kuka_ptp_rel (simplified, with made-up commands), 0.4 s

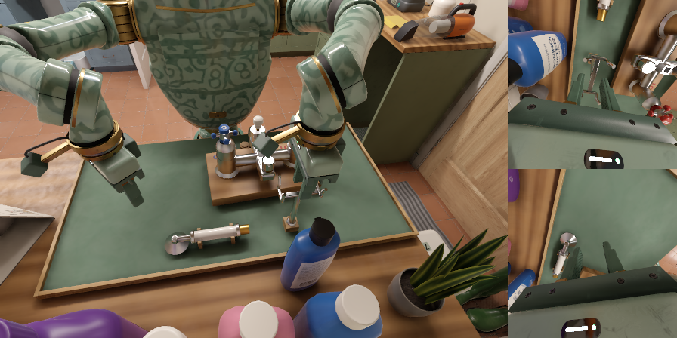R joints 110 31 -90 77 -123 119 57, 578 -189 1037, 0 1 -100, -78 -63 -1, 39. L joints 121 10 -112 49 -99 110 -91, 629 129 1064, 0 1 -100, -100 0 0, 29. Torso joints 280. Base. Camera 892 -19 1440, -63 13 -76, 17 98 3

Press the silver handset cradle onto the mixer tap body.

L: PTP_REL {A1 -1.20, A2 0.77, A3 0.44, A4 1.96, A5 -0.23, A6 -1.96, A7 2.17}
